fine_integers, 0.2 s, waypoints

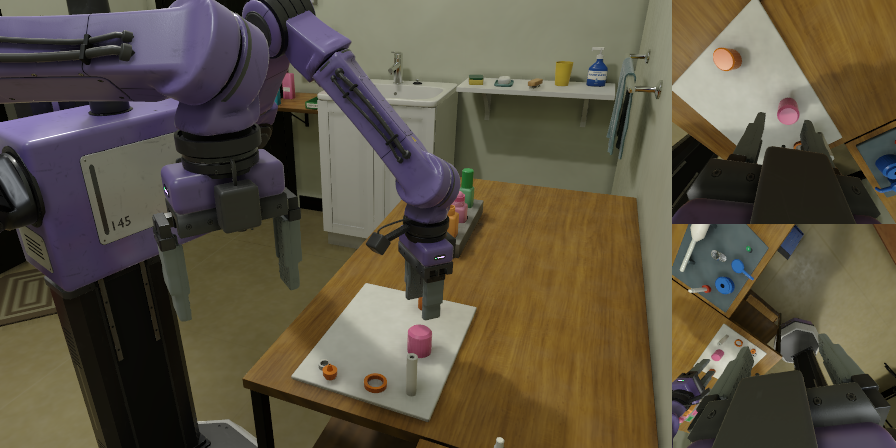R 556 -150 329, 0 0 -100, -36 -93 0, 94. L 517 232 100, -1 1 -100, 87 -50 -1, 52. Base. Camera 921 -404 595, -62 66 -43, 74 67 -3
55624,-15042,32890,30876,-5679,-60,9400,51731,23210,10041,-27144,-15646,61,5159,0,0,0

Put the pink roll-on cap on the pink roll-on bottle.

55590,-14971,32923,30874,-5679,-61,9400,52219,22349,8744,-27209,-15753,42,5159,0,-1,3
